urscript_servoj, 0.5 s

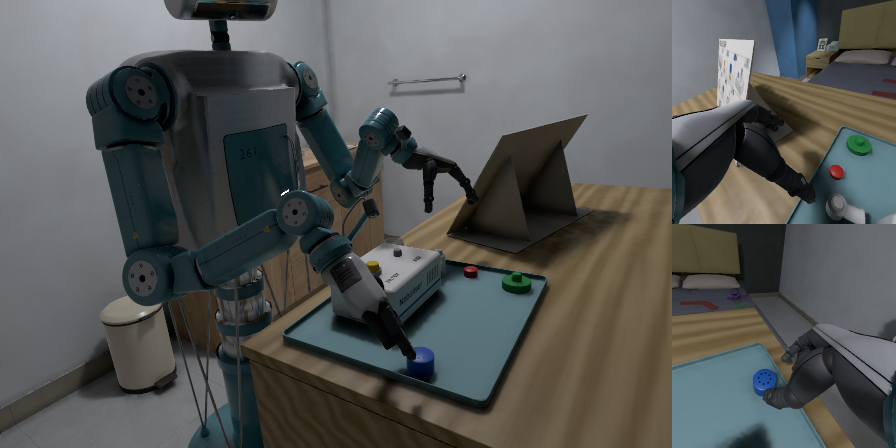R joints 20 14 -17 109 -10 -79 82, 554 -225 61, 42 32 -85, 60 -80 -1, 33, tips 15 14 124, 15 80 125, 6 43 74. L joints 24 13 -28 128 -17 -106 88, 487 182 137, 42 -27 -87, -54 -84 0, 96, tips 15 12 123, 21 -106 124, 4 -106 125. Torso joints 322. Base. Camera 783 -711 406, -53 79 -31, 84 53 -8
servoj([0.3427, 0.2436, -0.2964, 1.8976, -0.1726, -1.3721, 1.4389]) # right
rq_move(167) # right
set_thumb([0.015, 0.014, 0.124]) # right
set_index([0.015, 0.080, 0.125]) # right
set_middle([0.006, 0.043, 0.074]) # right
servoj([0.4103, 0.2335, -0.4880, 2.2301, -0.2897, -1.8548, 1.5336]) # left
rq_move(0) # left
set_thumb([0.015, 0.012, 0.123]) # left
set_index([0.021, -0.106, 0.124]) # left
set_middle([0.004, -0.106, 0.125]) # left
set_torso([0.322])
set_base([0.000, 0.000, 0.0000])

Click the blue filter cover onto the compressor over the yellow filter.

servoj([0.3458, 0.2271, -0.3089, 1.8443, -0.1961, -1.3293, 1.4556]) # right
set_index([0.015, 0.081, 0.125]) # right
servoj([0.4101, 0.2336, -0.4875, 2.2291, -0.2892, -1.8539, 1.5337]) # left
